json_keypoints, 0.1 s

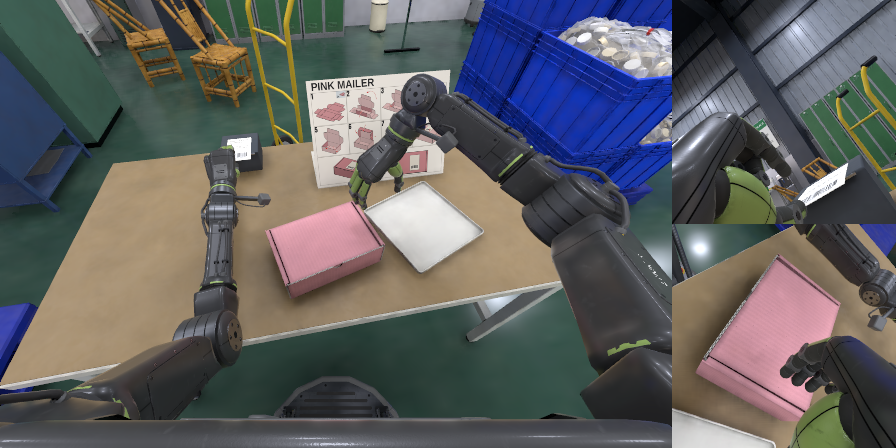R 526 -103 950, 5 -17 -98, -38 91 -18, 75, tips 15 2 124, 21 92 125, 4 92 126, -12 92 122, -28 93 108. L 722 298 902, 86 16 -49, -48 -9 -87, 13, tips 15 -27 124, 15 -67 125, 7 -44 75, -10 -40 66, -21 -39 60. Base. Head 0 52. Camera 100 0 1393, 61 0 -79, 0 -100 0
{"right": {"points": [520.3, -82.6, 1068.0, 544.4, -146.5, 958.4, 508.3, -60.2, 941.4], "thumb": [15.1, 1.7, 124.1], "index": [20.9, 91.6, 125.3], "middle": [4.3, 91.9, 125.7], "ring": [-12.1, 92.2, 121.7], "little": [-28.0, 93.4, 107.7]}, "left": {"points": [619.2, 278.6, 960.9, 713.9, 296.1, 887.5, 729.8, 299.2, 916.0], "thumb": [15.3, -27.3, 123.9], "index": [15.2, -66.5, 125.2], "middle": [6.5, -43.5, 74.5], "ring": [-9.7, -39.9, 66.2], "little": [-21.3, -38.9, 59.7]}, "base": [0.0, 0.0, 0.000], "head": [-0.002, 0.908]}

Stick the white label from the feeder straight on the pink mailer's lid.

{"right": {"points": [520.0, -82.9, 1068.2, 544.1, -146.8, 958.6, 507.9, -60.4, 941.6], "thumb": [15.2, 1.4, 124.6], "index": [20.7, 91.3, 125.3], "middle": [4.3, 91.7, 125.7], "ring": [-12.1, 92.0, 121.7], "little": [-28.0, 93.5, 107.8]}, "left": {"points": [633.6, 281.5, 942.5, 729.3, 299.3, 870.8, 743.1, 301.9, 895.5], "thumb": [15.3, -29.3, 123.9], "index": [15.2, -64.5, 125.2], "middle": [5.5, -43.5, 74.5], "ring": [-9.7, -40.9, 66.2], "little": [-20.3, -38.9, 59.7]}, "base": [-0.1, 0.0, 0.000], "head": [0.001, 0.907]}
